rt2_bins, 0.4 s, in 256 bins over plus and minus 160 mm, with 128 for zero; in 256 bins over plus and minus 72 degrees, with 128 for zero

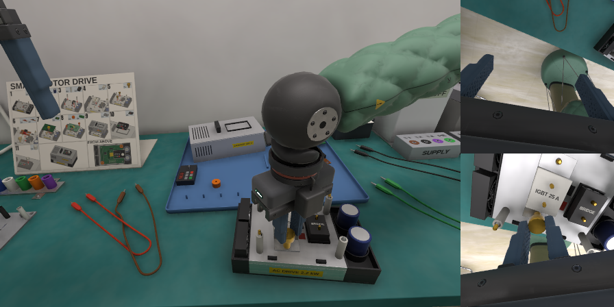R 513 115 938, 0 0 -100, 28 -96 0, 21. L 532 445 1183, 0 0 -100, 0 -100 0, 110. Camera 278 228 1251, 84 -10 -53, -16 -98 -7

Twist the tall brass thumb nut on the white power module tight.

0 128 128 128 128 128 54 255 128 128 128 128 128 128 0
